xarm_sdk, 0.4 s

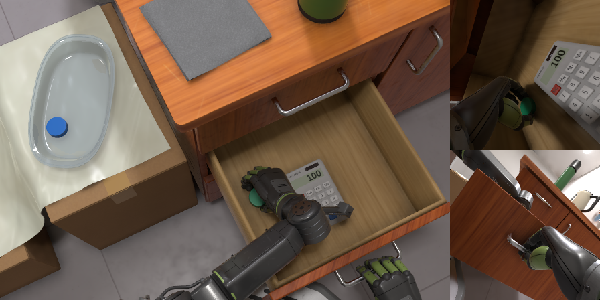R 286 -100 401, 45 46 -76, 53 55 65, 0, tips 14 48 122, 21 52 125, 4 48 124, -13 47 121, -28 58 109. L 383 140 327, -17 29 -94, -86 -51 0, 37, tips 15 -21 124, 21 -73 125, 4 -74 125, -12 -69 122, -28 -71 109. Camera 107 124 1485, 29 11 -95, 33 -94 -1
right.set_servo_cartesian([286.4, -100.0, 401.3, 139.7, 0.5, 135.9])
right.set_gripper_position(0)
right.move_thumb(14.0, 48.4, 122.0)
right.move_index(21.3, 52.3, 125.4)
right.move_middle(4.1, 48.2, 123.7)
right.move_ring(-12.7, 46.7, 120.7)
right.move_little(-27.8, 58.1, 109.4)
left.set_servo_cartesian([383.2, 139.7, 327.1, 179.8, 19.9, -59.6])
left.set_gripper_position(329)
left.move_thumb(14.6, -21.5, 124.2)
left.move_index(20.8, -72.8, 125.0)
left.move_middle(4.2, -74.5, 125.0)
left.move_ring(-12.3, -68.9, 121.6)
left.move_little(-27.7, -71.3, 109.4)

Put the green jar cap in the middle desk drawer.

right.set_servo_cartesian([286.0, -100.3, 401.9, 139.7, 0.4, 135.7])
right.move_thumb(19.0, 74.3, 107.6)
right.move_index(19.8, 33.4, 116.3)
right.move_middle(4.7, 42.5, 120.9)
right.move_ring(-12.1, 44.4, 119.2)
right.move_little(-27.4, 55.0, 108.9)
left.set_servo_cartesian([383.2, 139.5, 327.0, 180.0, 19.9, -59.6])
left.set_gripper_position(399)
left.move_thumb(14.6, -15.8, 124.3)
left.move_index(21.0, -77.6, 125.3)
left.move_middle(4.2, -79.0, 125.3)
left.move_ring(-12.3, -73.9, 121.6)
left.move_little(-27.7, -76.3, 109.4)
